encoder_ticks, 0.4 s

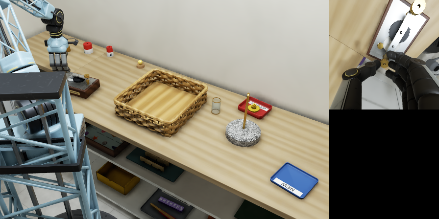R joints -38 39 -41 107 34 48 162, 694 76 917, 0 0 -100, -100 6 0, 19, tips 0 -21 175, 30 15 176, 0 22 178, -30 15 177. Torso joints 469. Base. Camera -989 -424 1887, 80 -1 -60, -3 -100 -2
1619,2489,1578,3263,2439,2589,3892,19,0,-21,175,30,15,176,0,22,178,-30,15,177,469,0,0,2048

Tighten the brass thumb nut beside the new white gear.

1582,2509,1525,3261,2481,2610,3943,23,0,-23,176,30,17,176,0,23,178,-30,17,177,468,0,0,2048
